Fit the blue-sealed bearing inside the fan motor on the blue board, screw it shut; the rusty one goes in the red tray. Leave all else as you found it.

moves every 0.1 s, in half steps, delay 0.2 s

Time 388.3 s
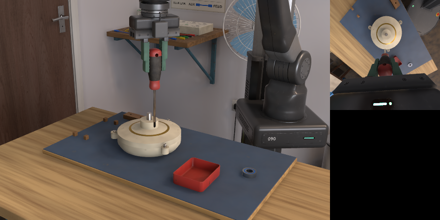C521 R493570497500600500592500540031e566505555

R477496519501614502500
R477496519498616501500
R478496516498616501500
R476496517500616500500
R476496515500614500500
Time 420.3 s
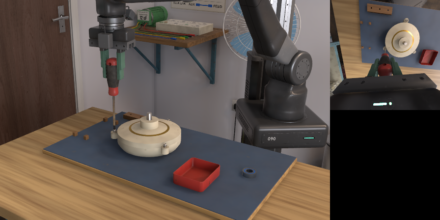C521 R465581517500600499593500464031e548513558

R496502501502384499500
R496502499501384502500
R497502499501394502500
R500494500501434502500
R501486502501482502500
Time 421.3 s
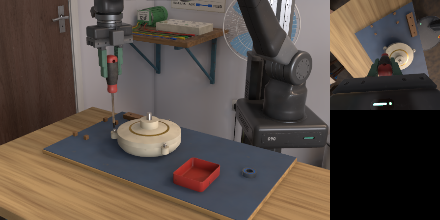C521 R464580517500600500586500552031e547514558

R509498501500612500500
R508498499501614502500
R508498499500614500500
R506498500500612500500
R506498498500612500500
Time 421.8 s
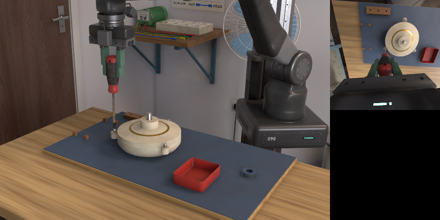C521 R466580517500600500586500449031e548513558

R505498496500612500500
R503498497499612503500
R502498495499614503500
R502496495500614500500
R501498496500612500500
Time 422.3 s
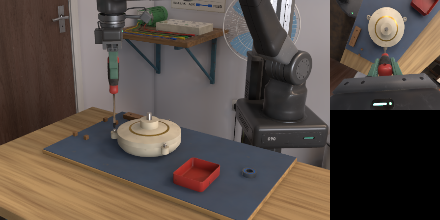C521 R466580515500600500497500400031e549513558

R499498498499612503500
R497498499499612503500
R497496499500612500500
R496498499500614500500
R496500501501614502500
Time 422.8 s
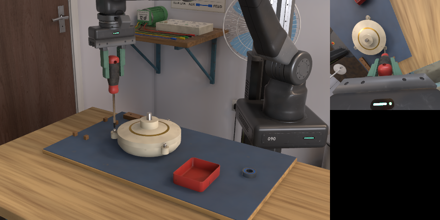C521 R466580514500600500411500454031e548514557

R497500503499612503500
R497502503499604503500
R499508503500566500500
R501512502
hold
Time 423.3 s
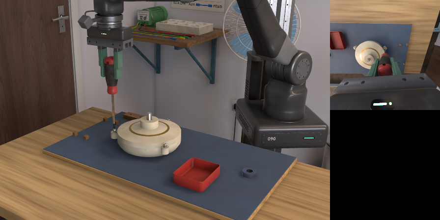C521 R464580514500600500414500551031e547515556

hold
R504502501500456500500
R506502500500410500500
R509502501500394500500
R507502502500394500500
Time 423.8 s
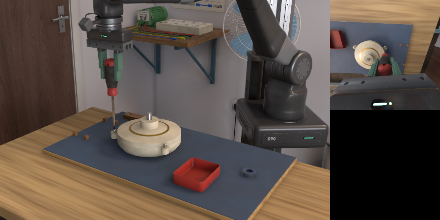C521 R464581514500600500406500534031e547516556

R508502504500392500500
R508502504502392499500
R506502504502392499500
R506502504502392499500
R505502507502392499500
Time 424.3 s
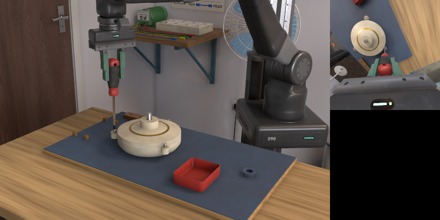C521 R466581514500600500420499440031e548514557

R505502507502392499500
R503502508502392499500
R503502508502392499500
R501502508502392499500
R501502508502392499500
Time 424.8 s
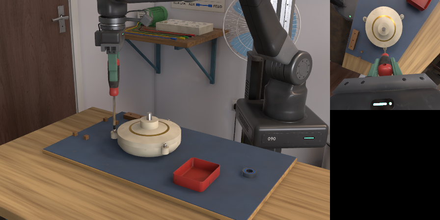C521 R466581515500600499498499400031e549513557

R498502507502392499500
R498502507502392499500
R498502505502392499500
R498502505503392501500
R497502503503392501500
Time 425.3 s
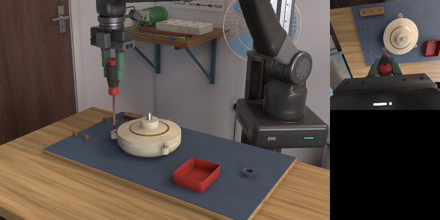C521 R466581517500600499589499454031e548513558

R497502503502400499500
R497502503502438499500
R501502502501478502500
R503502501501494502500
hold
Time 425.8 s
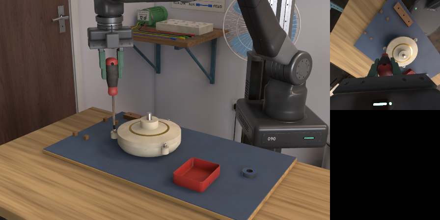C521 R464581517501600500596500528031e547514558

R501502502
R501500502
R501488504
R498474505500504500500
R479462518489526500500
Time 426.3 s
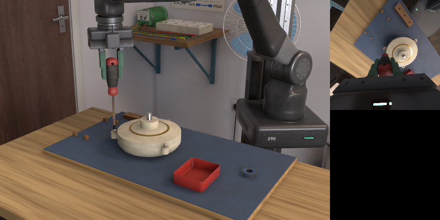C521 R464581517500600500595500530031e547514558

R458466532476548498500
R447484547467556497500
R446504551461554499500
R452522549459550504500
R459536545459548510500
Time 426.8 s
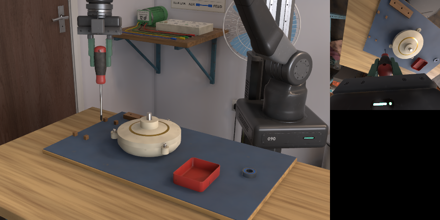C521 R456575523500599485600500500031e544513564

R464554536460546514500
R470566530463544515500
R478570523469536515500
R486568516479526512500
R496558508490514508500
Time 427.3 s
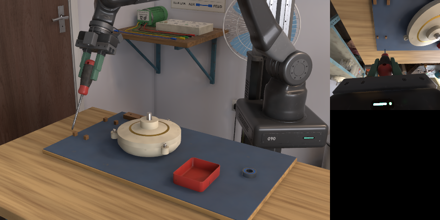C521 R444587534477586454590500456031e545507578

R503544501
R504524499
hold
hold
R503498501500500500500
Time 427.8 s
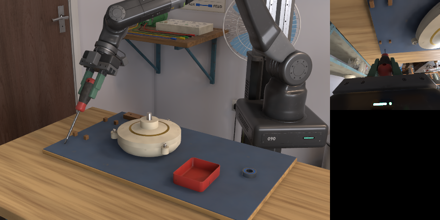C521 R442601536466579449583500445031e543509579

hold
R503500501500500500506
R509510512
R516526522
R522542532
R525550534
R523556530
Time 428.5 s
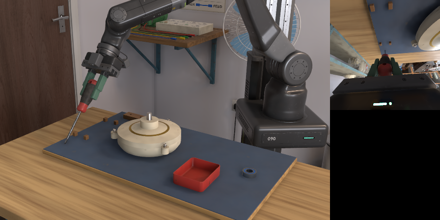C521 R444603538465578448583500445032e543508580

R520560527
R516558522
R515554518
R511548513
R507538508
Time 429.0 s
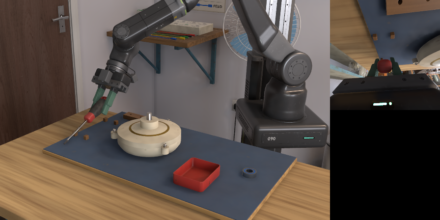C521 R449619546466579449583500445032e540510583

R506526504
R503516501502500499512
R503508501
hold
hold
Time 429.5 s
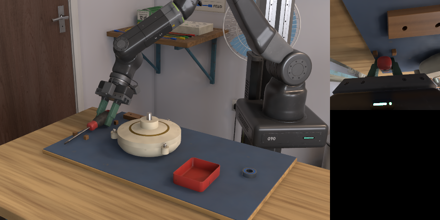C521 R450628548466579449583500445032e536514583

hold
hold
hold
hold
R509468507
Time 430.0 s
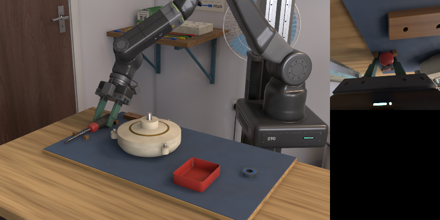C521 R450628548466579449583500444044e536514583

R517436517
R521416518504500499500
R528418507508500493500
R535424485519500487500
R543432465527504482504
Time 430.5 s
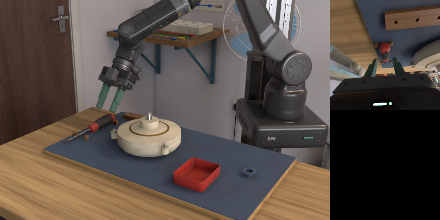C521 R453617551466580450583500445044e543507585

R548446451529516481500
R552460445527530480509
R554474442523544481500
R553486441519556481507
R558492437514564480500
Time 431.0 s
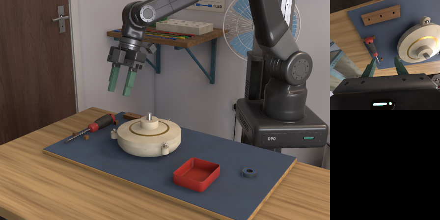C521 R466600540477594475573500432053e557500578

R561492433513568478507
R565492432510570475500
R564494430506568475503
R554510442503556478500
R540526458501542485500
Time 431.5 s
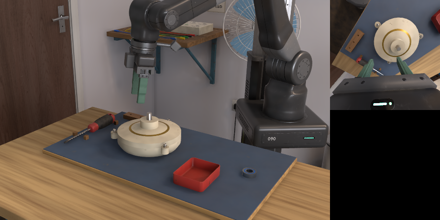C521 R482598522490600498520500402070e562502565

R522524479499522492500
R509514495
R501506502
R501504502
hold
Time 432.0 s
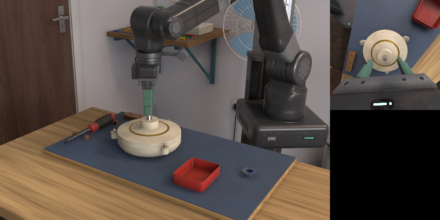C521 R489603514500600501495501400070e561505559

hold
hold
R503526501
R503552501
R503554501
R501538502
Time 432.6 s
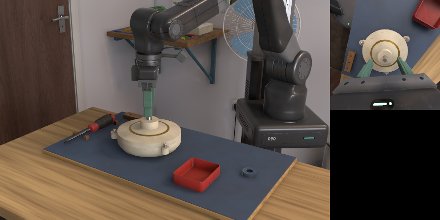C521 R489605514500600500495500400070e560506558

R501520502
hold
hold
R503498501500500500467
R503498501
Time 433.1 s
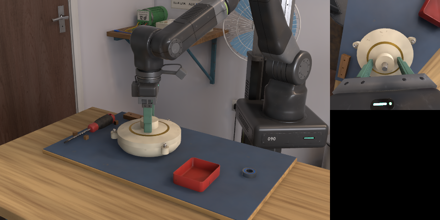C521 R489615514500600500495500400070e557509555

hold
hold
hold
hold
hold
hold
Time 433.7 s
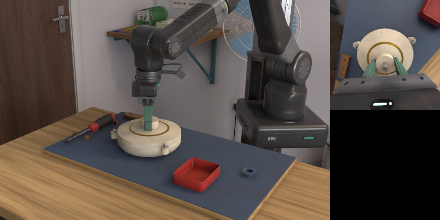C521 R489615514500600500495500400050e557509555

R503494501
R503488501
R501480502
R501476502
hold
R503486501
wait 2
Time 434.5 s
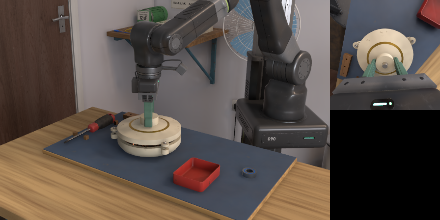C521 R489612514500600500495501400050e558508556

R501470502
R501442502
R501430504
R505432502
R519428500498496501500
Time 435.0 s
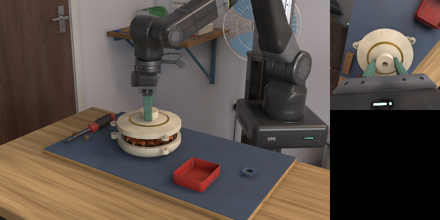C521 R489606514500600501495501400050e560506558

R540428494498488501500
R571456491500480500500
R596490489500472500500
R606504487500468500500
R606504487500468500500
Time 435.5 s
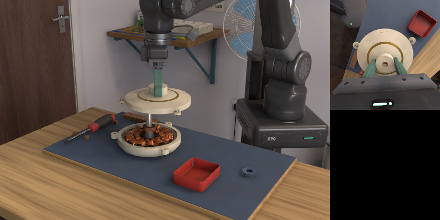C521 R498590513500600500504500400050e569500563

R606506487500468500500
R604510488500468500500
R594524490499472498500
R579542491499478498500
R551564494502486499500
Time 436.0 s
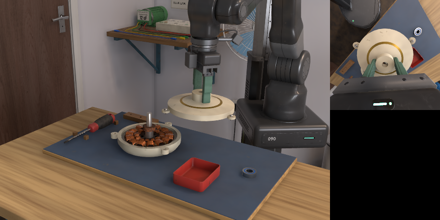C521 R527593509499600500534500406050e585493568

R526578497502492499500
R509584501
R503578503
R501550504
R501522502
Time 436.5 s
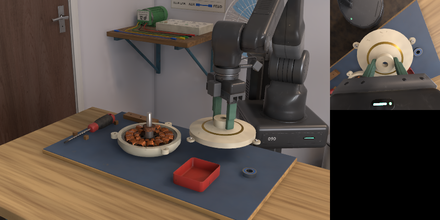C521 R539610507500600501546500411050e585496561

R501510504
R503512503498500501520
R503508501
hold
hold
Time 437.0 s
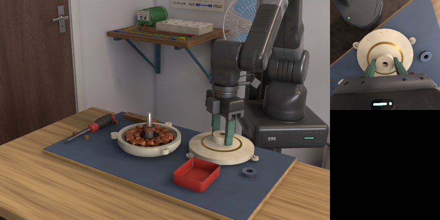C521 R539622507500600500546500411050e583498556

hold
hold
hold
hold
R501460502
R495422504500502500497
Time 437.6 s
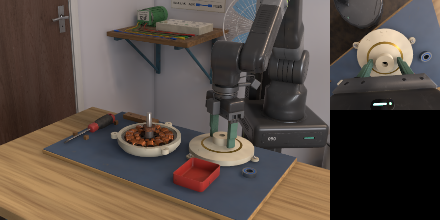C521 R539622507500600500546500411070e583499556

R469416509500510500500
R440434511500520500500
R416456513502526499500
R401470514500530500492
R395476516500532500500
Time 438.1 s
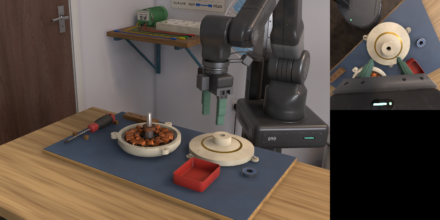C521 R529605508500600500536500407067e584495563

R395476516501532502495
R397476516501532502500
R402480516501530502500
R418498515501526502500
R440516511500520500500
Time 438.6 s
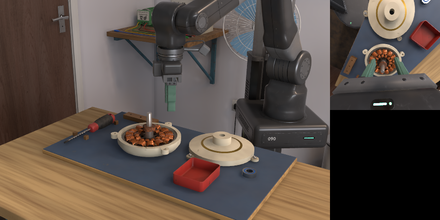C521 R503600512501600500510500400054e570500561

R468520505
R491514503499502503497
R503506501499500503497
R504502501
hold
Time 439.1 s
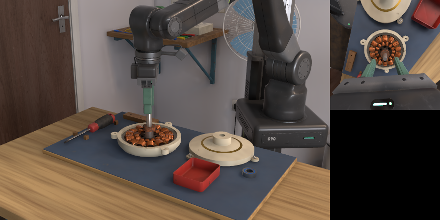C521 R489602514500600500495500400054e561505559

hold
hold
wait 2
R503522501
R503544501
R501552502
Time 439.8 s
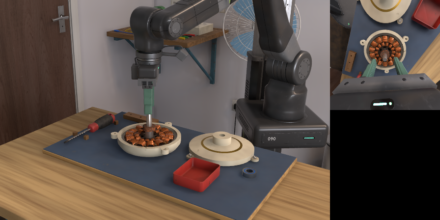C521 R489603514500600500495500400051e561505559

R501548502
R503538501
R503526501
R503512501
hold
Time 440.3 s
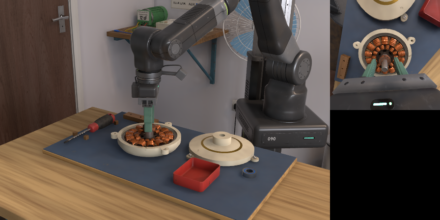C521 R489616514500600500495500400051e557509555

hold
R503498501500500500471
hold
hold
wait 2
R501498502
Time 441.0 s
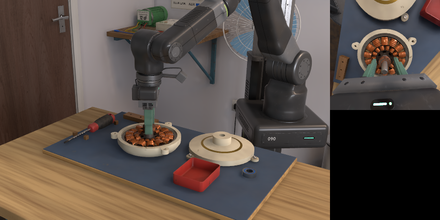C521 R489617514500600500495500400039e557510555

hold
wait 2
R503488501
R503476501
R503462501
R501452502
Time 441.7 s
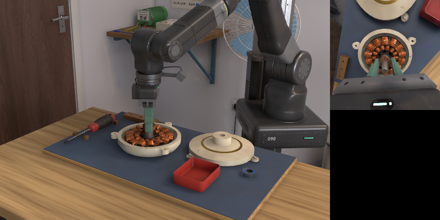C521 R489616514500600500495500400034e557509555

R501444502
R504444499
R518448479500502500500
R533456456500504500500
R547478434500506500500
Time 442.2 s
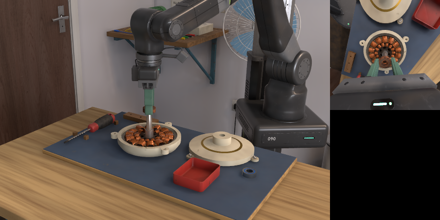C521 R490602513500600500495500400034e561506558

R555498423500508500500
R559510417500508500500
R561510414498508501500
R561510416498508501500
R560510419500506500500
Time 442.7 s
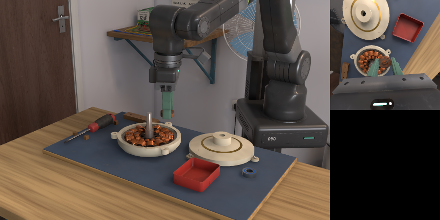C521 R503600493500600500488500401034e567506552

R558512420500506500500
R554520425498506501500
R536542453497504499500
R517560481
R503548497
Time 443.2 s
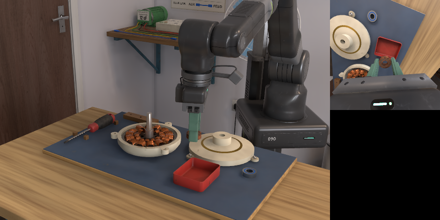C521 R518605471500600500482500402034e573512539

R503522501
R501506504
R501502504
R501500502
hold
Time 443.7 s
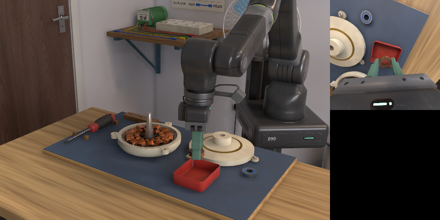C521 R519614470501600500482500402034e572515535

hold
hold
R506524498
R507552495
R506562498
R504552501
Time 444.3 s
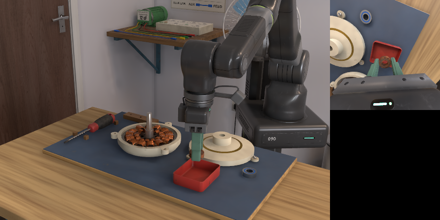C521 R519616470501600500482500402034e571516534

R503534501
R503522501501500502510
hold
hold
R501500502
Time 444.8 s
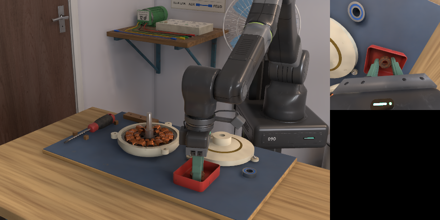C521 R520629469500600500482500402034e570521530

hold
hold
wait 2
R499468504
R501436504500502500500
R513414506500504500500
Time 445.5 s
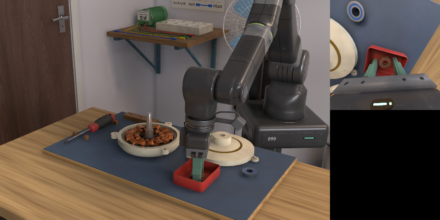C521 R520629469500600500482500402044e570521530

R531418510500506500505
R562440514500512500500
R590470519500518500509
R603486520500522500500
R603494520500522500500
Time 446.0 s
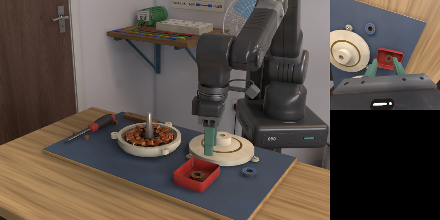C521 R530610471500600500475500403049e577511538

R585512518500516500500
R560528514500512500500
R533526509
R510516505499502498503
R501508502
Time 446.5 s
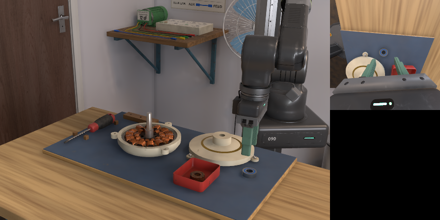C521 R551613475500600500460500409053e589504544

R501504502
hold
hold
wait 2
R503530503
R506558504
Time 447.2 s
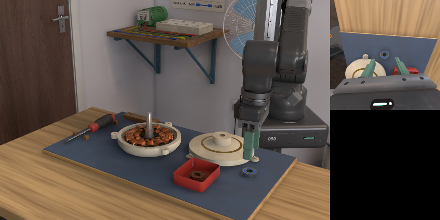C521 R552615475500600500459500409056e589504543

R505560502
R503544501
R501530502
R501518502
R501508502
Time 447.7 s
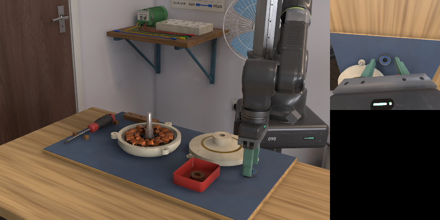C521 R552626476500600500459500409056e588509537

hold
hold
R501498502500500500460
R501498502500500500460
R501498502500500500460
R503498501500500500460
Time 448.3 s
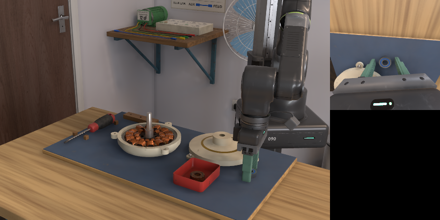C521 R552630476500600500459500409056e587510536

R503498501500500500466
hold
hold
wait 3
R501460502
R499422503
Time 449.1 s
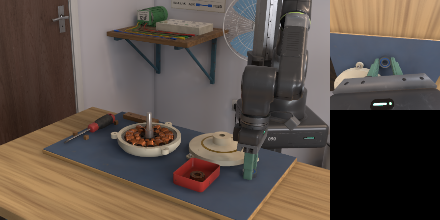C521 R552630476501600500459500409033e587510536

R494404506
R486412514500498500500
R461430527500492500500
R435450543502488499500
R418466551502486499500
